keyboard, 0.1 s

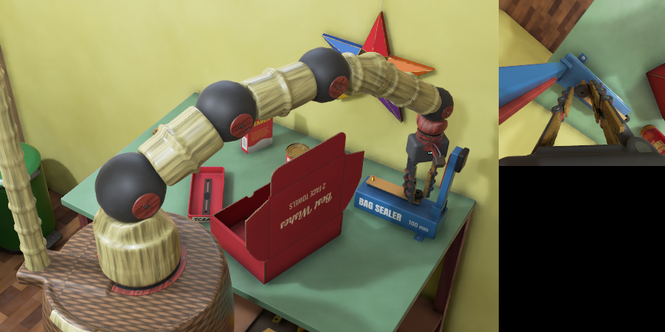R 432 1316 1460, -1 100 0, -98 -1 -19, 35. Base. Camera 1425, 0 64 77, 100 1 0

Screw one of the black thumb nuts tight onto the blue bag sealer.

> r1 x17
